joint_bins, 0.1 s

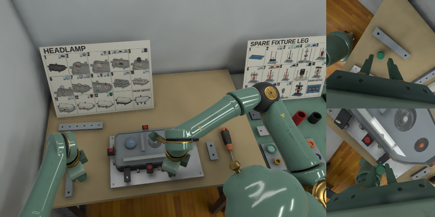R joints 129 7 -96 103 -101 98 -155, 429 41 99, 1 1 -100, 63 -78 0, 25. L joints 113 55 -90 92 -126 117 92, 574 333 64, 0 1 -100, 100 7 0, 40. Torso joints 168. Base. Camera 184 248 902, 49 -30 -82, -48 -88 4

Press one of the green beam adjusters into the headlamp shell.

126 128 127 129 126 126 132 1 128 128 128 128 128 128 128 93 128 128 128 128
